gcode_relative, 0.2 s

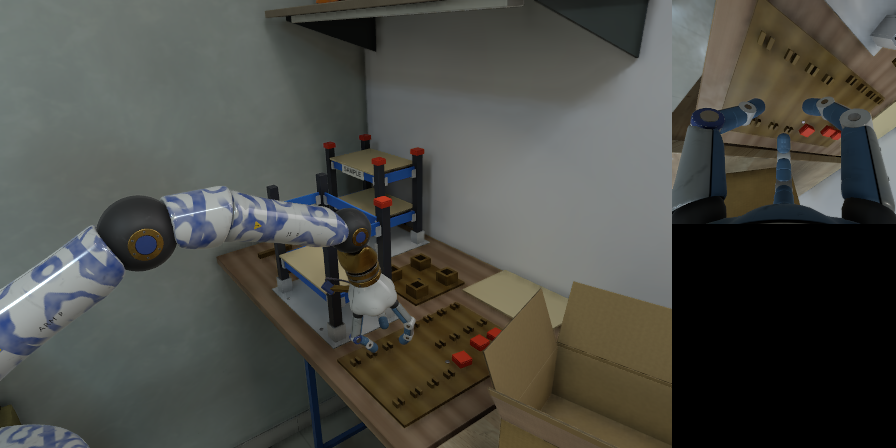R 746 -10 87, 28 0 -96, 96 -1 28, 50, tips 0 -33 146, 28 16 146, -29 16 146. Base. Camera 291 -610 649, 47 79 -40, 84 -54 -7

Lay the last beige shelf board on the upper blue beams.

G91 G1 X0.0 Y0.0 Z0.0 A0.0 B0.0 C0.0 S49.8
M100 (base) 31.9 0.0 0.0
